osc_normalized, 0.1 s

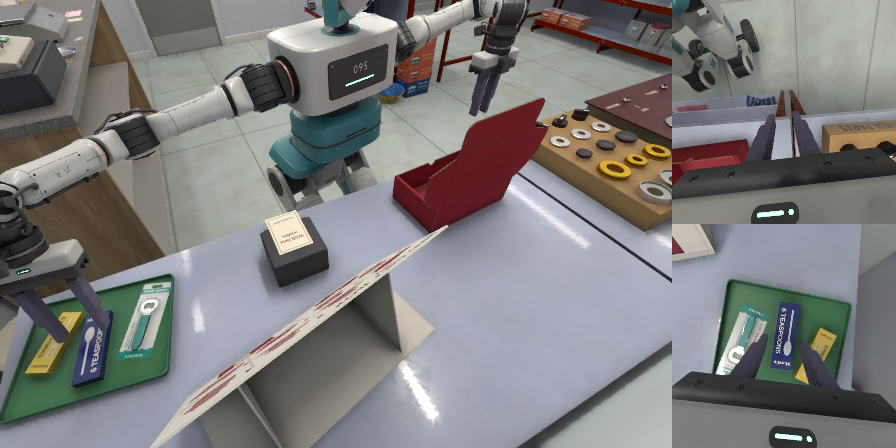R 283 -791 61, 26 -9 -96, -33 -95 0, 59. L 327 328 118, 0 0 -100, 16 99 0, 32. Base. Camera 792 -577 603, -55 41 -73, 62 78 -3

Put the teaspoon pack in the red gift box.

[-0.004, -0.007, -0.064, 0.000, 0.000, 0.000, 0.08, 0.000, 0.000, 0.000, 0.000, 0.000, 0.000, 0.51, 0.000, 0.000, 0.000]
